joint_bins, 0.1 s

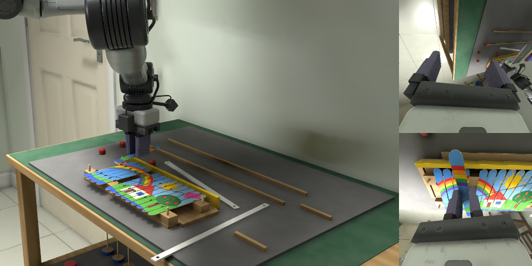R joints -14 41 -62 110 6 -67 39, 99 -199 91, 0 0 -100, 46 -89 0, 17. L joints -33 24 14 122 50 -84 15, 222 329 235, 10 -39 -92, 22 -89 40, 94. Torso joints 658. Base. Camera -268 -1322 492, 41 87 -29, 91 -42 1

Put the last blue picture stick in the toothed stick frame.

122 129 132 125 126 135 138 40 128 128 128 128 128 128 128 255 128 128 128 128
